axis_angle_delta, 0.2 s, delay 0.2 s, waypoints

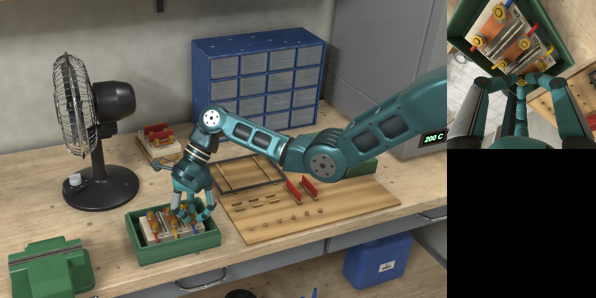R 588 113 74, 0 0 -100, -26 -97 0, 16, tips 0 -16 151, 14 8 151, -14 8 152. Base. Camera 12 836 833, 48 -70 -53, -82 -57 2

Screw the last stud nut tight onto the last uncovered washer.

position: 0.0 0.1 0.0; rotation: 0.00 0.00 1.00 31.5; gripper: 0.4; thumb: 0.0 0.4 -0.1; index: -0.8 -0.4 -0.3; middle: 1.0 -0.6 -0.4
base: 0.0 0.0 0.1
